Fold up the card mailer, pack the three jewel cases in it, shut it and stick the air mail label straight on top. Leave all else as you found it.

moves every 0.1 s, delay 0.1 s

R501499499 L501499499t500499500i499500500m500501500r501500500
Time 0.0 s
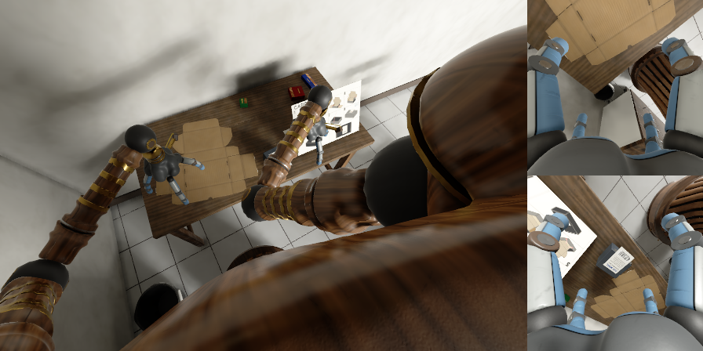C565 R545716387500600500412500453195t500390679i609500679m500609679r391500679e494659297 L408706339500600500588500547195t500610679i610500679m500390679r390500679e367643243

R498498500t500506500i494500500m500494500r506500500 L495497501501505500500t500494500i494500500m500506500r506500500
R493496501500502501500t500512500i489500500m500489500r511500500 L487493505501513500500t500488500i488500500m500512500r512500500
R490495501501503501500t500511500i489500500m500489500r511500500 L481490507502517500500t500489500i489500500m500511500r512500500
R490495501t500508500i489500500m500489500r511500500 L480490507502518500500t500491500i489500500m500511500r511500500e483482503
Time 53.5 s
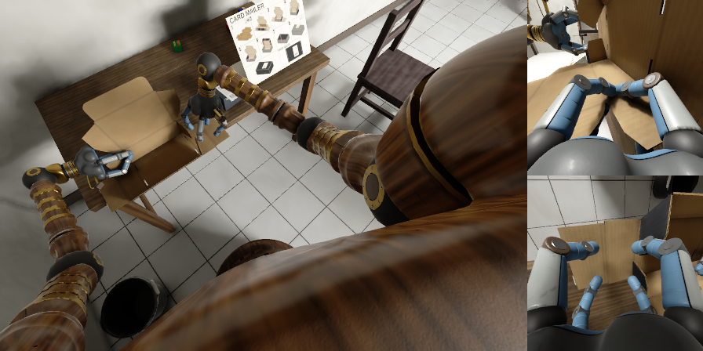C565 R434696393472593477404475513084t500448679i553500679m500552679r448500679e538644347 L361696363574534558524567430006t500513669i510501667m497487669r489499668e381652249

R533494505490500514500i495500499m500495499r504500499e525509490
R533498499491501514500t500512497i481500495m500481495r518500495
R532505490493502515500t500503500i497500500m500498500r503500500
R530511482495503516500t500509498i488500497m500488497r511500497
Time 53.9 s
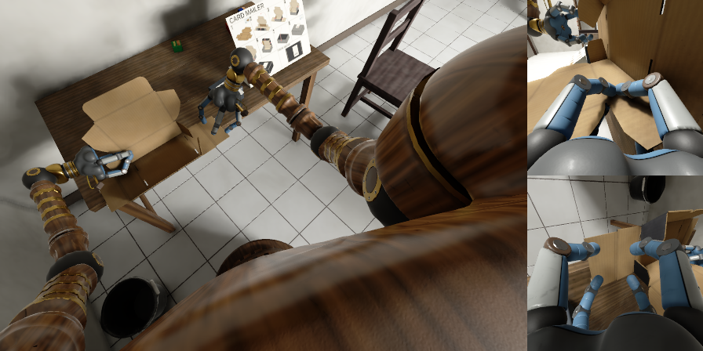C565 R448693395453581466412457519073t500452678i546500678m500545678r454500677e549650341 L361696363574534558524567430006t500513669i510501667m497487669r489499668e381652249

R529515477496503516500t500496502i507500503m500507503r493500503
R529517476496503516500i506500502m500506502
R529520476495503516500
R526525478496503514500
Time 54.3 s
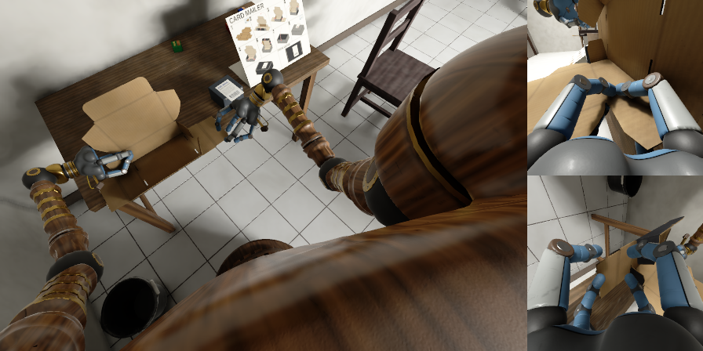C565 R460698386432565464426437526070t500454678i544500678m500544678r455500678e556663319 L361696363574534558524567430006t500513669i510501667m497487669r489499668e380652249

R518535486497504509500i501500500
R509545496497505504500
R504549502498505501500
R501546503499504500500
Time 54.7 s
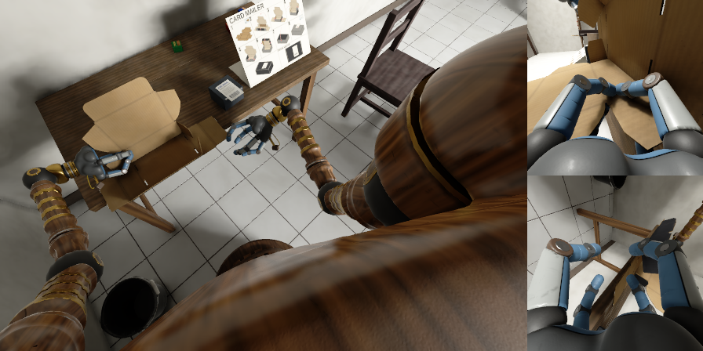C565 R468713380421551467439428534075t500452679i547500679m500547679r453500679e554669304 L361696364574534558524567430006t500513669i510501667m497487669r489499668e380652250

R501527502500503499500
hold
hold
R500499499
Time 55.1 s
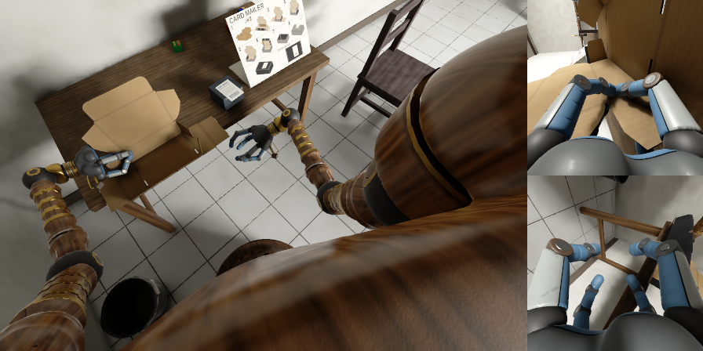C565 R468726381419550469441428537075t500452679i547500679m500547679r453500679e553669304 L361696363574534558524567430006t500513669i510501667m497487669r489499668e380652249

hold
hold
R500500500
hold
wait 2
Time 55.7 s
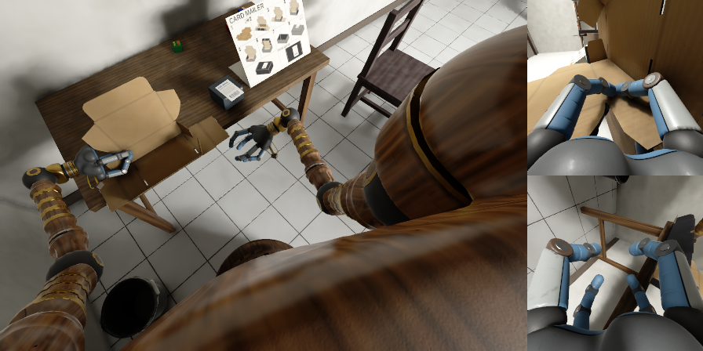C565 R468726381419551470441429537075t500452679i547500679m500547679r453500679e553669304 L361696363574534558524567430006t500513669i510501667m497487669r489499668e380652249

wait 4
R493502508499499501500t500499500i501500500m500501500r499500500e506493520 L506506498502500502500
R486504517t500498500i503500500m500503500r497500500 L507506497504500503500e504505493
R483503518499499501500t500496500i504500500m500504500r496500500 L507507496504500504500
R480499512498499501500t500497500 L506507496504500504500
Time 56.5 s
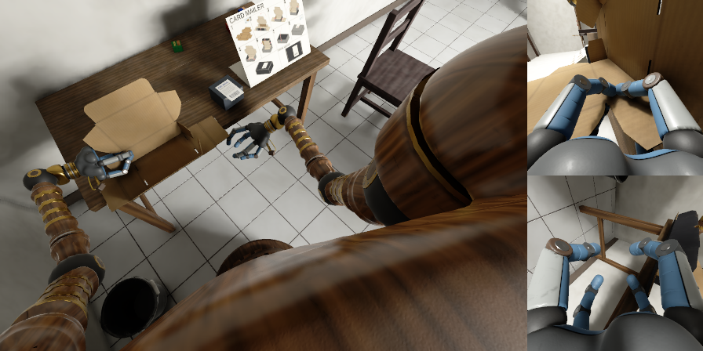C565 R464727386419550468441428537078t500451679i549500679m500549679r451500679e554666312 L361696363573534560522571433006t500513669i510501667m497487669r489499668e381653248

R479491499498499500500 L506507497
R479484486498500499500t500498500i502500500m500503500r498500500 L505507498501501501500
R480482481499500500500t500497500i504500500m500506500r496500500 L505507499
R482482483501499500500t500498500i502500500m500505500r498500500
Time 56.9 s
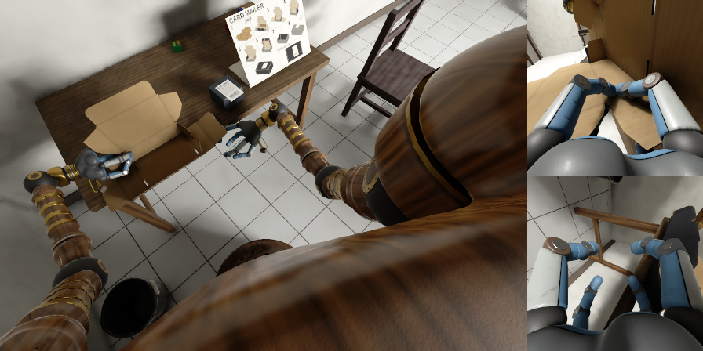C565 R455723384420549465440430539084t500448679i552500679m500552679r448500679e552665316 L362696362572534561519574436006t500513669i510501667m497487669r489498668e383655245

R484481485504499499500t500494500i506500500m500509500r494500500
R487480488509499499500t500498500i502500500m501505500r498500500
R490479490513499498500t500493500i507500500m501509499r493500500
R493478493516499496500t500492500i508500500m501512499r492500500
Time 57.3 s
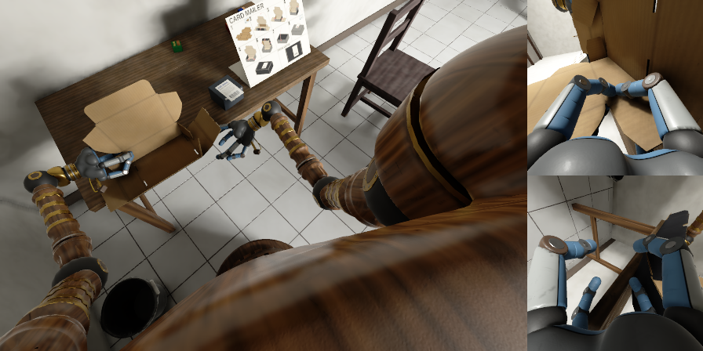C565 R448714378421553469439427532096t500443679i556500679m499558679r443500679e550668308 L362696362572534561520574436006t500512669i509500667m497487669r489498669e383655245

R496480495517500494500m501512499 L505506498499500500500
R497483496517501493500t500499500i502500500m502507500r498500500
R498484496517501493500t500496500i505500500m502509500r495500500
R498484496517502493500t500494500i507500500m502510500r493500500
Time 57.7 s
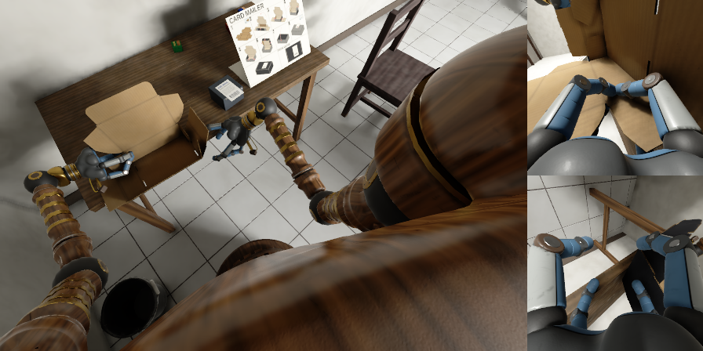C565 R447706377427566485432428513111t500437679i563500679m500567678r437500679e547671297 L362696362572534561519574436006t500512669i510501667m497487669r489498669e383655246

R499484495516503493500m501510500r494500500
R499484495516503492500
R499484495516504491500m501503500
R499485495516505492500m501501500
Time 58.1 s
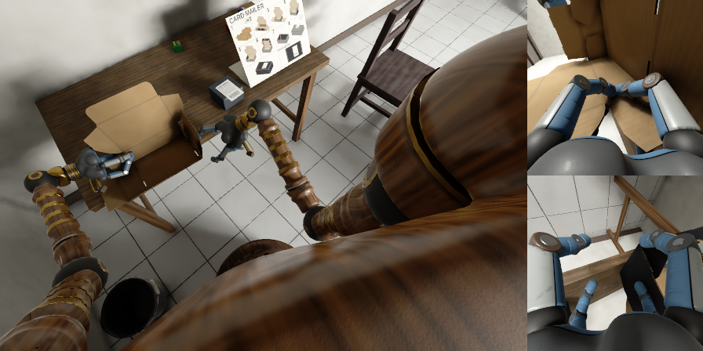C565 R446699376435576506424435500126t500430679i570500679m500576678r431500679e542674285 L362696362572534560519574436006t500512669i510501667m497487669r489498669e383655246

R498485494516506492500m501499500
R497485492515507492500m501498500
R497486490514509493500m501498501e482499464
R496487490514510493500m501498501e482497462
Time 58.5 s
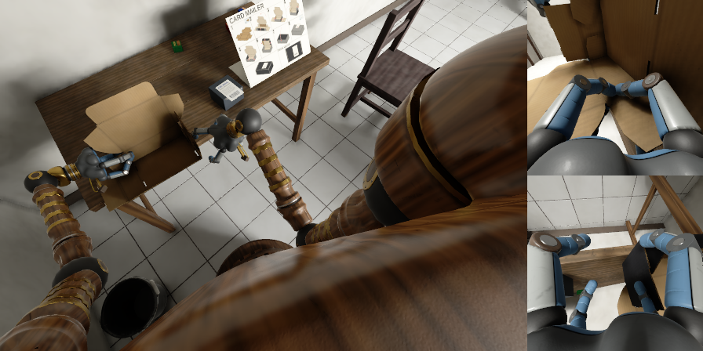C565 R446692375446578530417445494124t500430679i570500679m500574678r431500679e535674272 L362696363572534560519574436006t500512669i510501667m497487669r489498669e383655246

R493489488512508494500m501498501
R489492487509506496500t500503500i497500500m500498500r503500500
R487496490506505497500m500495500
R485498493504503498500t500504499i495500499m500496499r505500499
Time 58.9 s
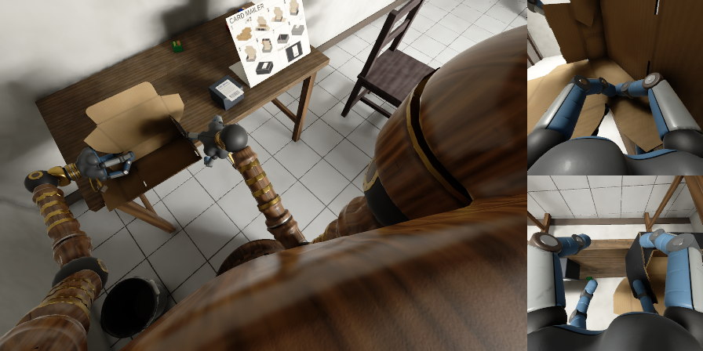C565 R443688371456576548412452496119t500432679i569500679m500570679r432500679e529673258 L362696363572534561519574436006t500512669i510501667m497487669r489498669e383655246

R485500499503501499500t500509499i486500498m500487498r514500498
R484502503502500500500t500502500i498502500m501498500r502500500
R483503505501500501500t500501500i498502500m501498500r501500500
R483503505t500502500i502502501m502500501r500500501
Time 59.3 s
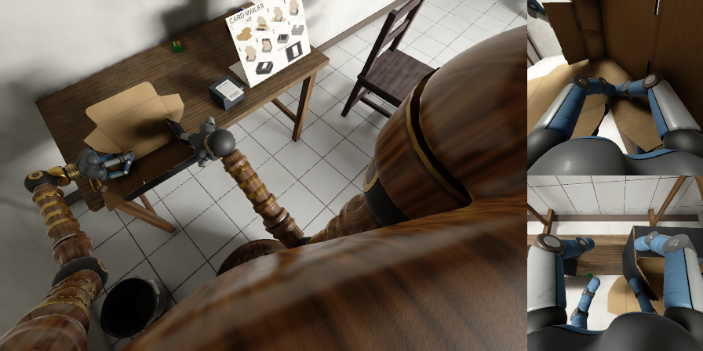C565 R436687371458574552412453496102t500437679i561498678m498559678r440500678e530673262 L362696363572534561519574436006t500512669i510501667m497487669r489498669e383655246

R482505503499499499500i495502500m502498500r505500500
R483507501497499497500t500506499i491503499m504496500r509500499
R489508501494499495500e518496566
R494507501491499494500e510491563
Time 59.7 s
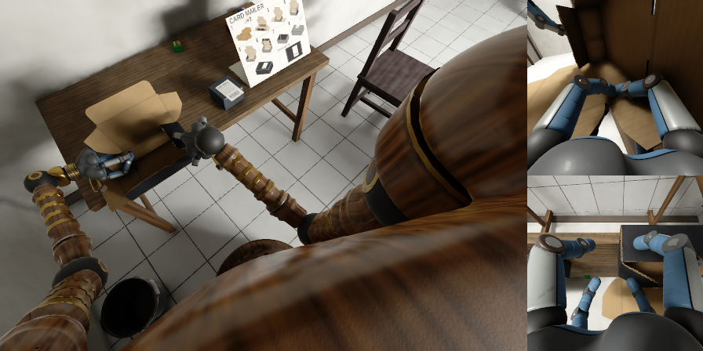C565 R429689372460577549411455497090t500442678i558496678m496551677r445500678e537674280 L362696363572534561520574436006t500512669i509501667m497487669r489498669e383655246

R496506502490500492500e503487562
R497506503488500490500
R497507503486500489500
R496507502485500488500
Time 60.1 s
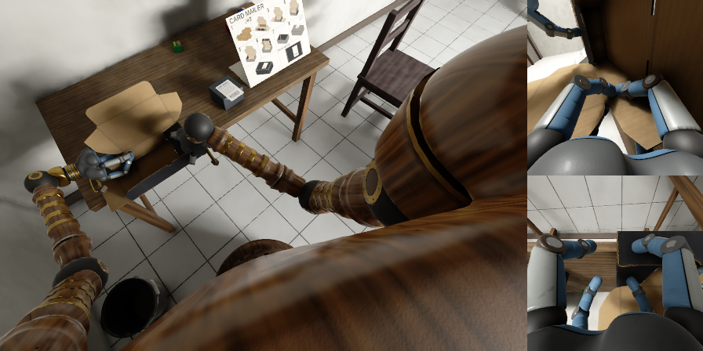C565 R428692372472590534405468505088t500443678i554499677m498551676r447500678e537667312 L362696363572534561520574436006t500512669i510501667m497487669r489498669e383655246

R495507501485499487500
R495507500484499487500
R495508499484500487500
R497511499486500488500
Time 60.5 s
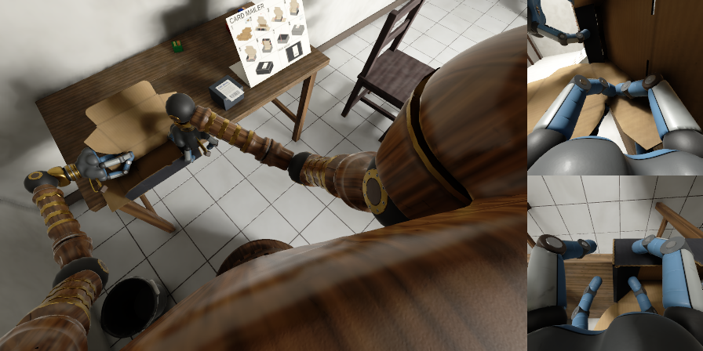C565 R426695371487598516401485509091t500443678i554499677m500553677r447500678e530659326 L362696362572534561520574436006t500512669i510501667m497487669r489498669e383655246

R499514499488500490500
R501516499492500494500
R503515499496500497500
R504510499
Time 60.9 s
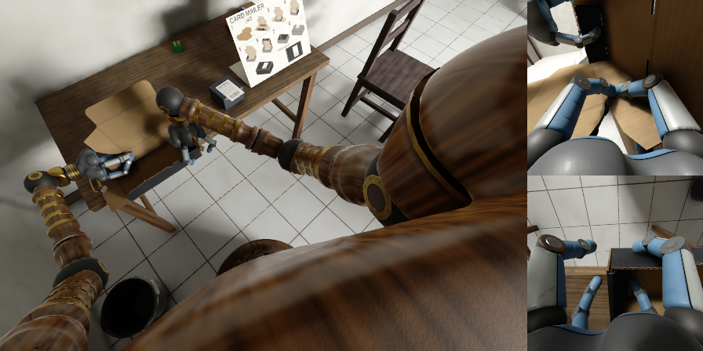C565 R426701370499600501400499510091t500443678i554500677m501553677r447500678e522653333 L362696362572534561520574436006t500512669i510501667m497487669r489498669e384655245

Rt500504500i495500500m499494500r504500500
hold
Rt500504500r504500500
Rt500504500i496500500m499493499r504500500
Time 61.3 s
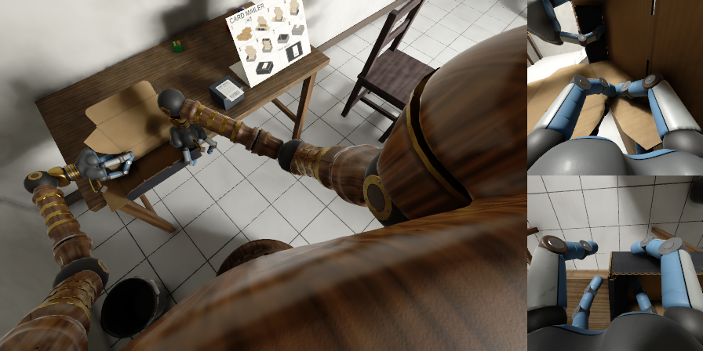C565 R426703370499600501400499510085t500447677i550500677m500551678r450500677e522653333 L362696362572534561520574436006t500512669i510501667m497487669r489498669e384655245

Ri496500500r504500500
Rt500503500i496500500m500493499r504500500
Rt500503500i496500500m500493499r504500500
Rt500504500i494500499m499491499r505500499
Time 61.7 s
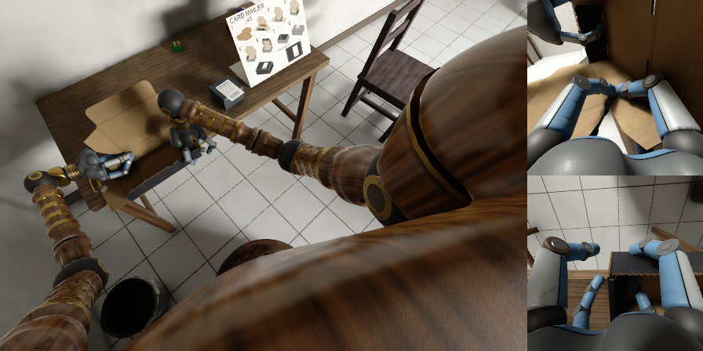C565 R426703370499600501400499510078t500451677i547500678m501548678r455500677e522653333 L362696362572534561520574436006t500512669i510501667m497487669r489498669e384655245

Rt500505499i493500498m499490498r506500498
Rt500506499i491501498m499490498r507500498
Rt500502500i495501499m499495499r502500500
R502499501t500491501i507501501m499506500r489500502
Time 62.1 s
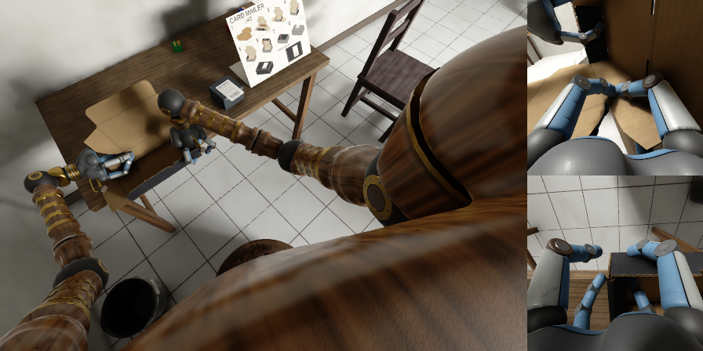C565 R426703370500600500400500510067t500457677i543499677m500543678r462500676e522653333 L362696362572534561520574436006t500512669i510501667m497487669r489498669e384655245

R504499502t500482502i518501502m500518501r477500503 Lm503519487
R504499502t500482501i520501501m500520501r477500502
R503500501t500489501i515500501m499518501
Ri507500500m498512500
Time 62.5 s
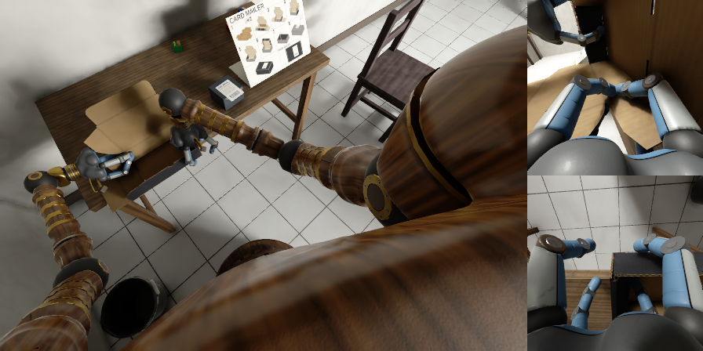C565 R427703370499600501400499510101t500439678i560500679m501560679r441500679e523653333 L362696362572534561520574436006t500512669i510501667m497487669r489498669e383655245

R501500500m498508500
Rt500503500i496500500m499503500r504500500
Rt500505500i495500500
Rt500505500i495500500r505500500
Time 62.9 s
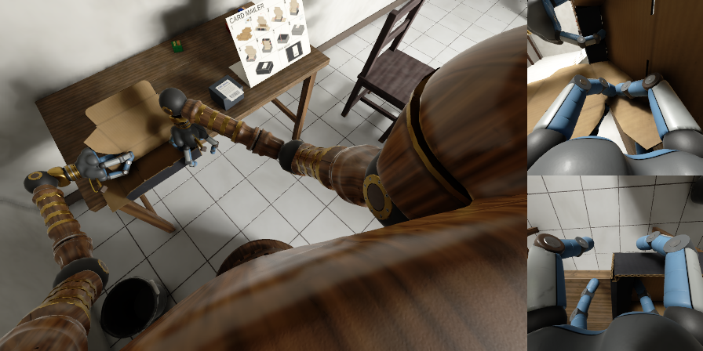C565 R427703371499600501400499510111t500438679i562500679m501569679r439500679e523653333 L362696362572534561520574436006t500512669i510501667m497487669r489498669e383655245

Rt500503499i495500499m499494499r505500499
Rt500503499i494500499m499491500r506500499
Rt500505499i493500499m499489499r507500499
Ri494500499m499490499r506500499
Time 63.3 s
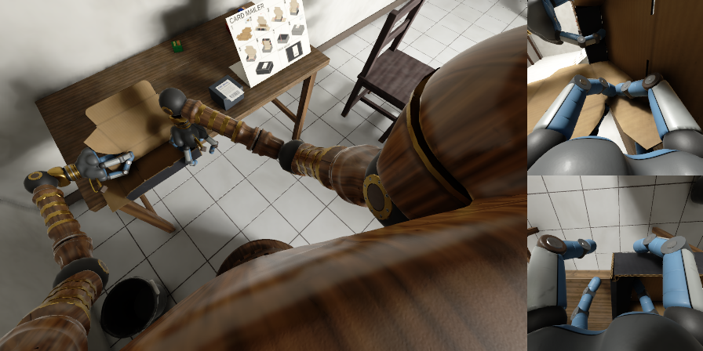C565 R427703371499600501400499510103t500443678i555500678m501565678r445500678e523653333 L362696362572534561520574436006t500512669i510501667m497487669r489498669e384655245

Rt500505499i495500499m499492499r505500499
Rt500498501i501500501m499500501r498500501
Rt500501500i498500500m499496500r501500500
Rt500500502i502500502m499501501r498500502
Rt500504499i494500499m499492499r506500499
